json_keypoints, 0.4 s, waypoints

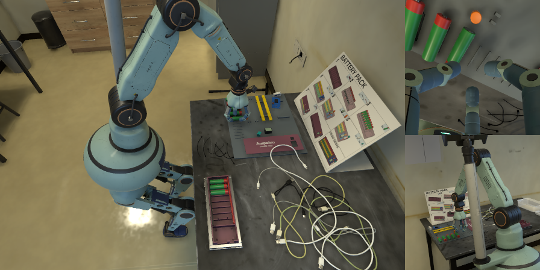R 375 114 59, -1 0 -100, 0 -100 0, 32, tips 0 -24 146, 21 12 146, -21 12 146. Base. Camera 213 -659 880, 1 64 -77, 100 -6 -5
{"arm": {"points": [376.3, 113.5, 179.0, 375.4, 139.8, 59.0, 375.2, 87.4, 59.0], "thumb": [0.0, -24.4, 146.2], "index": [21.1, 12.3, 146.3], "middle": [-20.6, 11.8, 146.2]}, "base": [0.0, 0.0, 0.000]}

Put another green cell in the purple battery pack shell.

{"arm": {"points": [382.2, 133.9, 162.6, 382.1, 159.7, 42.5, 381.9, 107.1, 42.7], "thumb": [0.0, -24.5, 146.2], "index": [20.9, 12.3, 146.1], "middle": [-20.8, 11.8, 146.1]}, "base": [0.0, 0.2, 0.000]}
